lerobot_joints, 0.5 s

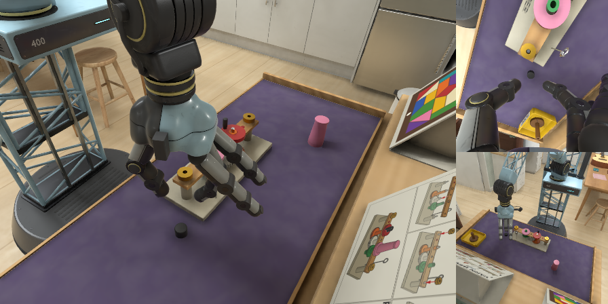R joints 24 39 9 98 -8 44 -34, 720 -214 917, 0 0 -100, 93 38 0, 41, tips 0 -33 176, 30 125 157, 0 31 178, -30 122 160. Torso joints 492. Camera 934 -464 1277, -35 67 -65, 87 49 4
{"j1.pos": 24.5, "j2.pos": 38.7, "j3.pos": 8.9, "j4.pos": 97.8, "j5.pos": -7.8, "j6.pos": 44.1, "j7.pos": -34.2, "grip.pos": 27, "thumb_x.pos": 0.0, "thumb_y.pos": -33.3, "thumb_z.pos": 175.6, "index_x.pos": 30.3, "index_y.pos": 124.9, "index_z.pos": 156.6, "middle_x.pos": 0.0, "middle_y.pos": 31.3, "middle_z.pos": 178.3, "ring_x.pos": -30.3, "ring_y.pos": 121.5, "ring_z.pos": 159.9, "t1.pos": 492.0}

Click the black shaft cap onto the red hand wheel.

{"j1.pos": 25.4, "j2.pos": 42.3, "j3.pos": 8.9, "j4.pos": 97.5, "j5.pos": -9.3, "j6.pos": 40.2, "j7.pos": -37.2, "grip.pos": 25, "thumb_x.pos": 0.0, "thumb_y.pos": -30.6, "thumb_z.pos": 175.6, "index_x.pos": 30.3, "index_y.pos": 124.2, "index_z.pos": 156.4, "middle_x.pos": 0.0, "middle_y.pos": 29.8, "middle_z.pos": 177.9, "ring_x.pos": -30.3, "ring_y.pos": 125.7, "ring_z.pos": 156.5, "t1.pos": 492.1}
